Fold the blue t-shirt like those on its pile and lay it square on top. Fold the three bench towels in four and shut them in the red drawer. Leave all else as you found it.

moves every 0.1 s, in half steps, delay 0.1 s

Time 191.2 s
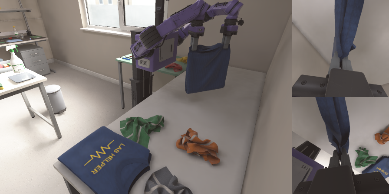C530 R572559498500600500527500404009e507534454 L624559512500600501474499597010e615514594

R506496485500472500500 L490494533500472500500
R507494485500472500500 L490494533500474500500
R507496485498472501500 L488494534500474500500
R510496486500474500500e501498502 L488494532500472500500
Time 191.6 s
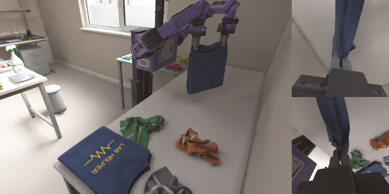C530 R573558495500600500542500409009e508537453 L622558517500600500458500591010e614511601

R511496488499474498500e501496502 L488496532500472500500
R511496490499472498500e501494504 L486496528500472500500e495490529
R511496490500472500500e503494503 L484496529500474500500
R513496489500472500500e506496504 L484496529500474500500
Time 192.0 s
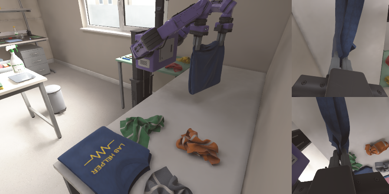C530 R575558493500600500557500418009e509536453 L619558523500600500444500583009e612509606

R515496488500474500500e506496504 L484496529500472500500
R516498490497472499500e506496504 L482496527500472500500
R513498489498474501500 L481496525502472499500
R514498491500474500500 L483498525502476499500
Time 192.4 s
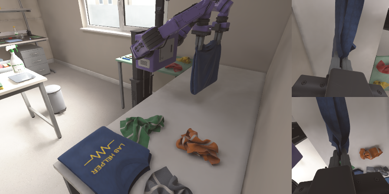C530 R578558491500600500570500428009e510535454 L617557528500600500431500572009e610507611

R512498492500478500500 L484498520500478500500
R510498492499482498500e503496501 L489500517500482500500
R507498496500488500500e499492503 L491498511500486500500
R503498497500492500500e497492503 L494498506
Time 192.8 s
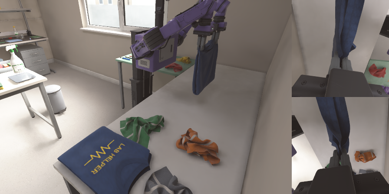C530 R580557489500600500577500437009e511535454 L614557531500600500423500563009e608505614

hold
hold
hold
hold
L501500502
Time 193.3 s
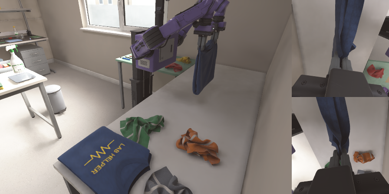C530 R580557489500600500578500438009e511534455 L614557531500600500422500563009e607505614

E488495
E463485
E436474
E422469
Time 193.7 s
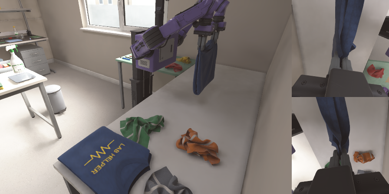C530 R580557489500600500578500438009e511534455 L614557531500600500422500563009e607505615

E432473
hold
hold
hold
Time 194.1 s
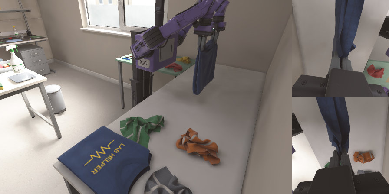C530 R580557489500600500578500438009e511534455 L614557531500600500422500563009e607505615

hold
hold
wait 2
B498500500
B492500500
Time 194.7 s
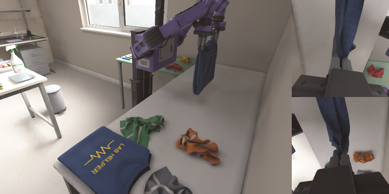C530 R580557489500600500578500438009e511534455 L614557531500600500422500563009e607505615

B482500500
B470500500
B460500500
B451500500
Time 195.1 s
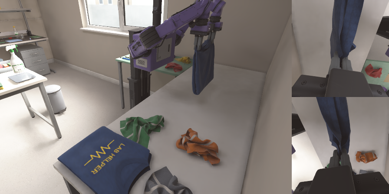C530 R572558496500600501578501438009e502534462 L606557538500600501422500563009e599505622

B444500500
B438500500
B433500500
B430500501
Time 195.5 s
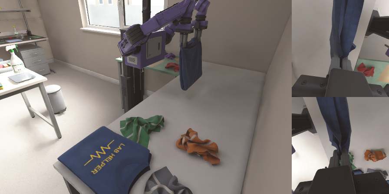C530 R552557512500600500578500438009e482534477 L586557553500600500422500563009e579505637

B429500501
B429500500
B431500500
B435500500
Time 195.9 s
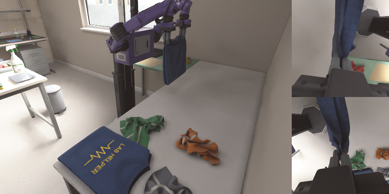C530 R529557531500600500578500438009e460534496 L562557572500600500422500562009e556505656

B441500500
B448500500
B456500500
B465500500
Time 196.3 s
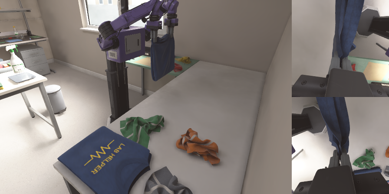C530 R510557546500600500579500438009e442535509 L543557588501600500422500562009e539505670

B475500500
B486500500
B496500499
B500500494
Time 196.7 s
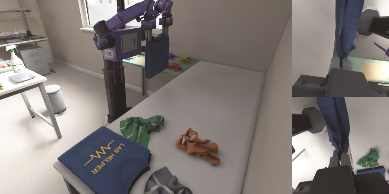C530 R506557549500600500578500438009e437535514 L539557591501600500422500563009e533505674

B501500487
B500500479
B500500472
L494498500 B500500465
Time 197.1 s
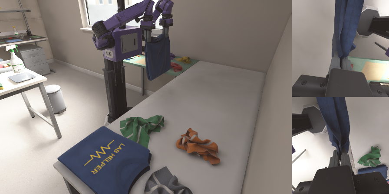C530 R502557545500600500575500434009e430534514 L538557585500600500425500566009e535505669

B500500458
L500500497 B500500451
R499500499 B500500445
B500500440
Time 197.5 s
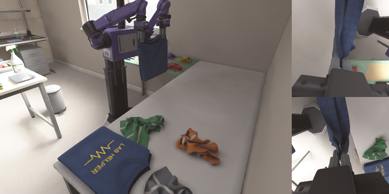C530 R489557538500600500566500424009e414535517 L530557572500600500435500576009e539505656

L497498500 B500500435
R497498500500502500500 B500500430
B500500425
B500500421
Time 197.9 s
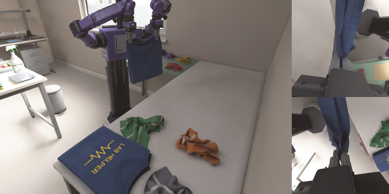C530 R469557530500600500549500413009e391534524 L515557556500600500451500587009e541505636

B500500418
R497500501 L497498501500502500500 B500500416
B500500414
B500500412
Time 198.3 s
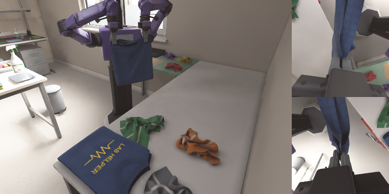C530 R442557526500600500526500404009e366534539 L494557540500600500474500596009e538505611

B500500411
B500500411
B500500412
B500500413
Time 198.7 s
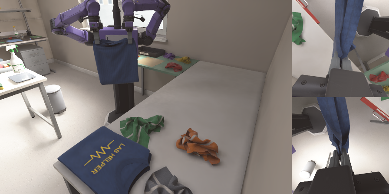C530 R415557529500600500501500400009e344534562 L468557530500600500499500600009e529505588

B500500415
B500500417
B500500421
B500500424
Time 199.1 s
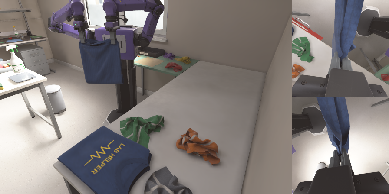C530 R390557539500600500477500403009e329534587 L442557526500600500523500597009e515505568

B500500428
B500500433
B500500439
B500500444
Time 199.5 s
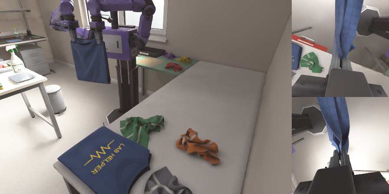C530 R372557551501600500459500409009e322534610 L421557528500600500542500591009e500505555

R502500499 B500500450
B500500456
L503500501 B500500463
R502498499 B500500470
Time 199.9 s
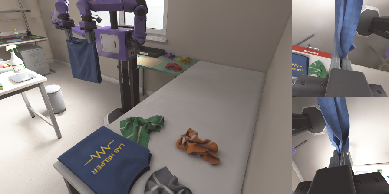C530 R362557560500600500447500415009e320535625 L407557532500600500553500585009e489505548

B500500477
L503500498 B500500485
R503500498 L503500498500500500500 B500500492
B502500498
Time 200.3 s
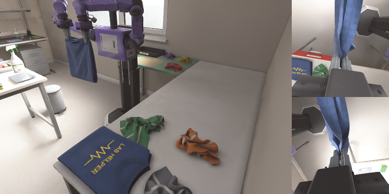C530 R358557564500600500443500418009e319534631 L402557533500600500557500582009e485505545

R502500499 B508500500
B515500501
B524500500
B531500500
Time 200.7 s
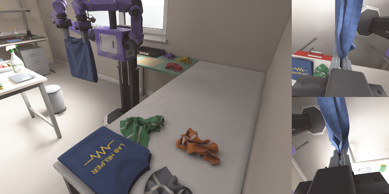C530 R356557560500600500443500418009e316534627 L400557529500600500557500582009e482505541

B539500500
B545500501
B552500500
B557500500
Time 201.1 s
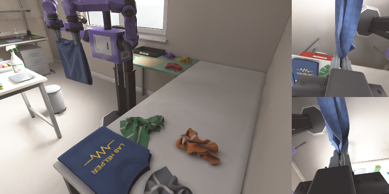C530 R345557545500600500443500418009e306534612 L389557514500600500557500582009e472505526

B562500500
B566500500
B570500500
B573500500
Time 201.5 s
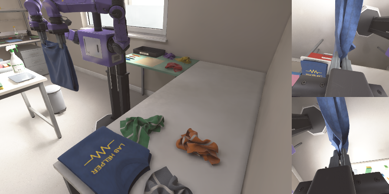C530 R330557522500600500443500418009e290534589 L373557492500600500557500582009e456505504

B574500500
B575500500
B575500500
B575500500
